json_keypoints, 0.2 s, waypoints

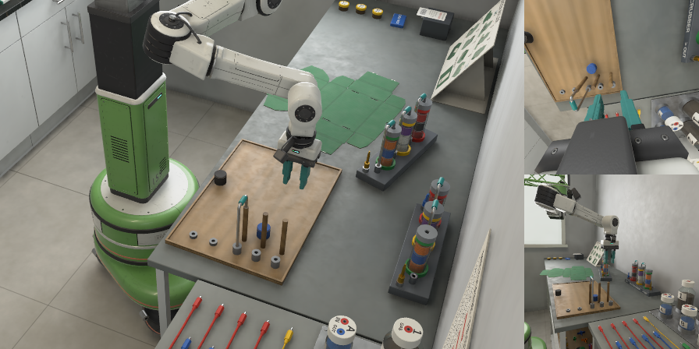R 591 -346 1055, -1 0 -100, 100 0 -1, 32. Base. Camera 935 -1534 2121, -26 71 -65, 92 39 6
{"arm": {"points": [591.3, -345.9, 1174.6, 564.4, -346.4, 1054.7, 616.7, -346.2, 1054.4]}, "base": [0.0, 0.0, 0.000]}

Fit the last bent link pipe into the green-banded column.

{"arm": {"points": [533.1, -368.6, 1172.3, 505.6, -369.1, 1052.6, 557.9, -369.0, 1052.0]}}
